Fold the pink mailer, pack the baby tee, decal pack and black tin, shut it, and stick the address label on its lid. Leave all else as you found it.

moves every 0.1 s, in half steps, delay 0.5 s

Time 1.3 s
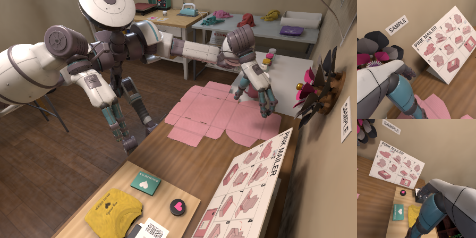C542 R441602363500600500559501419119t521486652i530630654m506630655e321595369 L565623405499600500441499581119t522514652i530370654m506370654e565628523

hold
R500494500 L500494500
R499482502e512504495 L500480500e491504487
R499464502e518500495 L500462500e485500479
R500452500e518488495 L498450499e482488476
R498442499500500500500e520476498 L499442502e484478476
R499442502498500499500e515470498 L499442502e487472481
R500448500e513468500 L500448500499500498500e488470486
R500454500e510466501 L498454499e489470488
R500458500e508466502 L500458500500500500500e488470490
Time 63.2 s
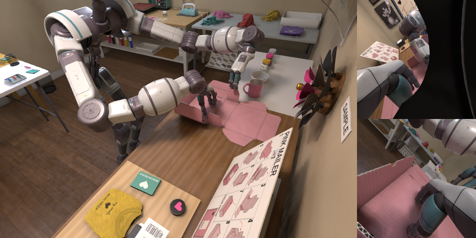C542 R530670461519598491549498587074t522511653i530605654m506605655e406627401 L569647480500600499553501585027t521466653i530418654m506418654e513622576

L502558494t500496500i500504500m500505500
Rt500499500 L501538496t500496500i500504500m500505500
Rt500499499 L501520496t500497500i500504500m500505500
Ri501503501 Lt500497500i500504500m500505500
Lt500497500i500504500m500505500
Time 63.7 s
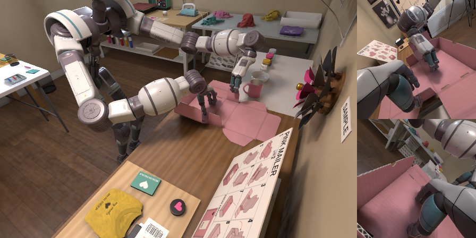C542 R530670461519598490550499587073t521511654i530605654m506605655e407627401 L571653478500600500554500584027t521466653i530418654m506418654e513622572

Lt500497500i500505500m500505500
Lt500497500i500505500m500505500
Lt500497500i500505500m500505500
Lt500496500i500505500m500505500
Lt500496500i500505500m500504500
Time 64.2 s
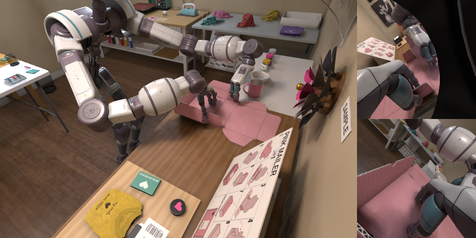C542 R530670461519598491549499587074t521511653i530605654m506605655e406627401 L571662477500600500554500584017t521462653i529423654m506424655e511626571

Ri501504500 L502502501498500499500t500496500i500505500
L497498503495500494500i500502499m500502499
L486492511490500484500t501489496i500507497m500504497
Rt500500501 L475486515484500476500t502481493i500511495m501507496
L466484521480500471500t503478491i500513494m501507496
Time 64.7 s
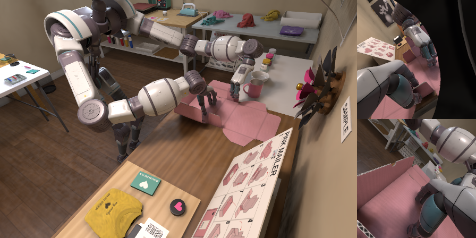C542 R530670461519598492549498587074t521510653i530605655m506605655e406628401 L571662477500600500554500584004t522457653i529431655m506433655e511626572

Ri500503500 L465488521478500468500i499513494m501508497
L465490521478500468500t503479492
L465494519478500468500
Rt500499500 L467500519476502468500
L467504519478502468500
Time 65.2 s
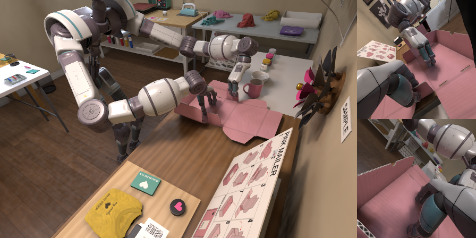C542 R530670460519598491549498587074t521510653i530605655m506605655e406627401 L568660479510599494554500584000t521454653i530435654m506435654e510632581

Ri499502500 L469508520478502470500
L466514521482500476500
Ri498502500 L464518523487500481500
R501516496497502503500t501498500i498501500 L461524524493500489500
R499508496499502504500t501498499e501492496 L464530523497502497500t506479492
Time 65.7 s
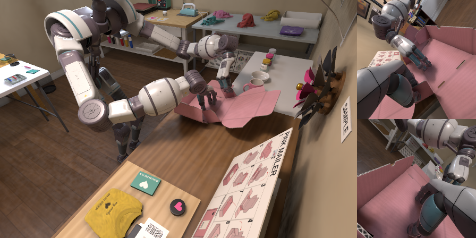C542 R530670461519598491549498587073t521511654i531606655m506605655e407627401 L561657483539589476554499584000t520453652i529435654m506436654e502645602

R496484493502504507500e500482492 L471532519500502500500
R487446488507506511500t502498499e500470485 L479530513
R481408488511508512500t501500500i501499500 L487524509501500502500
R474394488514508515500t500501501i501498500 L494518505
R471394493514508515500t499506501i501497500m500496500
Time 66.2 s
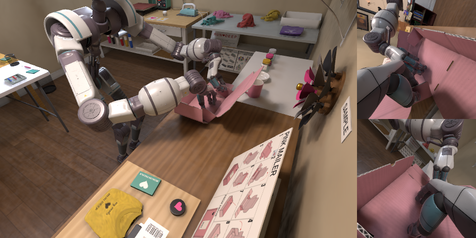C542 R530670461519598491549499587074t520511654i530607655m506605655e407627402 L554657487556575464554500584000t519453652i529435654m506436654e491654619

R466398500515506513500t499509500i501494500m500493500 L500512500
R456412493517506507500t500511500i500492500m500490500e470472474
R442430472517506499500t500510500i500490500m500489500e436484464
R430450435519506491500t500510500i500489500m500489500e398498457
R422466404522506488500t500509500i500489500m500489500e375508458 Lt507480492i500515494
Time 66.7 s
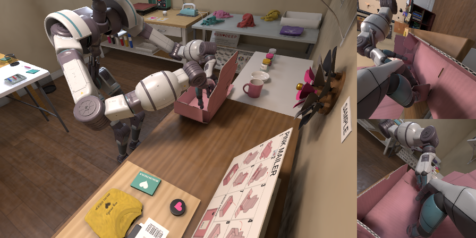C542 R525654459510599497553497585075t522510653i529607655m506605655e406620398 L548661491557573463554500584000t520453652i529434654m506436654e487656624

R418484383525506485500t500509500i500489500m500494500e360516464
R415502379529504481500t500503500i500495500m500494500e353524475
R419522386532500478500t500503500i500495500e358532487
R429536397532500476500t500500499i500499500m500499500 Le504498501
R448556424532500476500t500507499i500495499m500498499
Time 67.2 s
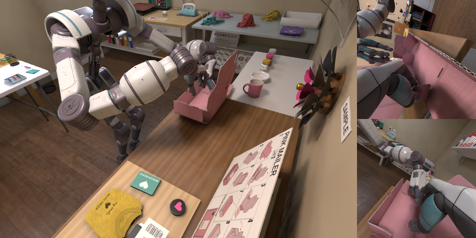C542 R513633454509599511558486580049t521524653i530595655m506591655e394615390 L548661491557574463554500584000t520453652i529435654m506436654e487656624

R473576458532500476500t500502500i500499500m500500499
R491586487529500480500t500503500i500497500m500498500
R501574498524500484500t500499500i500501500m500501500
R502548501516500490500
Ri500501500m500501500
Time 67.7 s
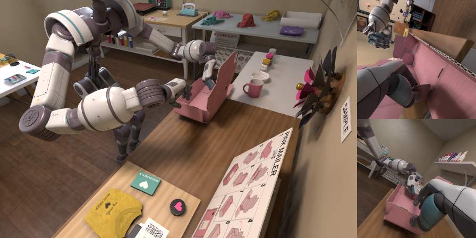C542 R495633428525592531556460573032t522531653i530584655m506583655e359621385 L548661491557574463554500584000t520453652i528435654m507436654e487656624

R502506501
hold
hold
hold
hold
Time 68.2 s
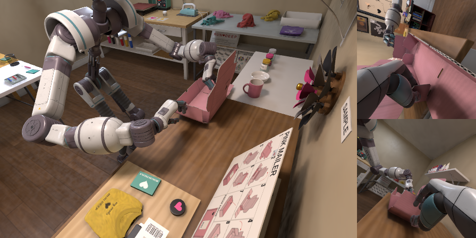C542 R490649422541575553546434559028t522534653i530582654m506582654e350637392 L548661491556574463554500584000t520453652i528435654m507436654e488656625

R502502499
hold
Lt507479493
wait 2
R511502514
R523502528502498499500e520506504 L500512500
R538504547503498497500e534514510 L498512501
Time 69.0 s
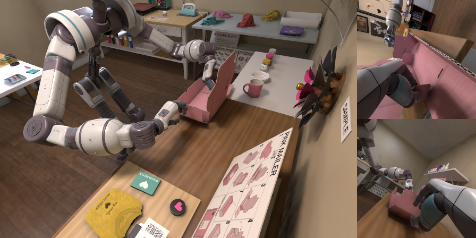C542 R490650422541574553546433559028t522534653i530582654m506583654e351637392 L548661491557574463554500584000t520453652i528435654m507436654e488656625

R547504558503498497500e542522515 L497512503
R551506566503498497500e547528518 L498512501
R550506563503498497500e547526518 L498512501
R543508557503498497500e541520516
R535514550
R525520537
R515522521500498500500 L500508500t506484495i501511496m500505498
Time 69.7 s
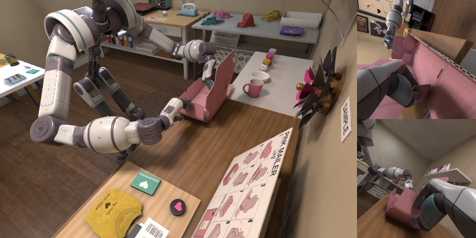C542 R496650429541573554544432558028t522534653i530582654m506583654e357640394 L548662491557574463554500584000t521453652i528435654m507436654e487656625

R507522511 L500504500t502495498i500504498m500502499
R505520506 L500502500t500501500i499500500m500499500
L500502500i499499500
L502500501501500502500i500499500m500499500
Rm500499502 L502494501505498510500t500500499i500499500m500499500
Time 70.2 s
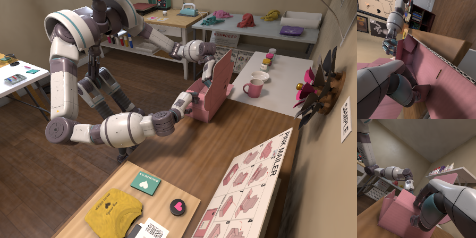C542 R507653444541571557542430558029t522534653i530584655m506583654e367645398 L547662491557574463554500584000t521453652i528435654m507436654e487656625

L504486499511498518500t500502500i500497500m500497500
R502512501 L505478497517496526500t500507500i500491500m500491500
Rm500497500 L505476497519496533500t500511501i501489500m500487500
Rm500496499 L504474499521496535500t500508500i501490500m500489500
Rm500495499 L506474500521496535500i501495500
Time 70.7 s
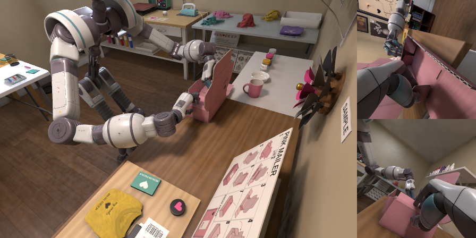C542 R507654445542570558540429558029t522534653i530583654m506584654e368647400 L547662492556574464554500584001t521455653i528433655m506435654e487656625

Ri500499500 L506474500521494534500t501500500i501498500
Rm500494499 L507476498521494534500
L507476498521494535500
Rm500493498 L505476497521494535500m499499500
L500480500517488532500
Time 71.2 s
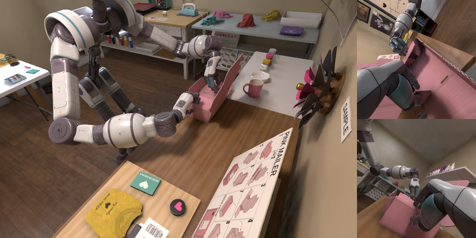C542 R508655446541570558540429558030t522534653i530583655m506586656e368647400 L547658492538589476552501585022t521465653i529422654m506423654e496649616

Rm500492498 L491484503515478527500
L474492511506460521500
Rm500492498 L458494515500442513500
Rm500491497 L449498518497432510500
L447496517497430510500
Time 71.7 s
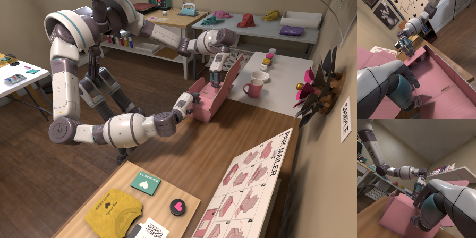C542 R508655446541570558540429558030t522534653i530583655m506585656e368647400 L547652493512599492548501588024t522465653i530420654m506421654e505640603

Ri501499500 L447500517497430510500
Rm501491497 L447500517495430509500
L445500515495430509500
Rm501490497 L445498517498430508500
L445498515498430508500
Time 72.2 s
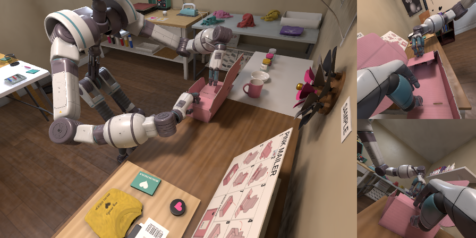C542 R508655446541570558540429558029t522534653i530582655m505584655e368647400 L538648496492600498510502599024t522465653i530420654m505420654e501643610

Ri499500500 L447500515498430508500
L452512513498438508500
Ri499501500m500490497 L460526507498452508500
L480550498501472504500
L499566489501488502500t500499500i500501500m500501500
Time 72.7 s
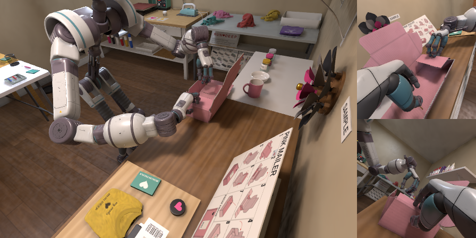C542 R508655446542570558540429558028t522534653i531582655m506584655e368647400 L524648500488599490450503586024t522465653i530420654m505420654e492651623

Rm500490497 L509564484t500496500i500505500m500505500
L511550484502500501500
L509530490t500496500i500505500m500505500
Rm500490497 L506514495t500496500i500505500m500505500
Li500505500m500505500
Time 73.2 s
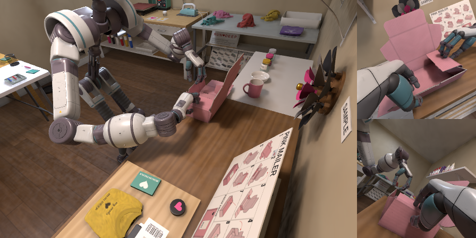C542 R508654446542570558540429558028t522534653i530582655m506583655e368647400 L513652502489598481416501554024t522465653i530420654m505420654e484660623

Lt499496500i500505500m500505500
Rm501489497 Lt499496500i500505500m500505500
Lt500496500i500505500m500505500
Lt500496500i500505500m501500500
Lt500496500i500500499
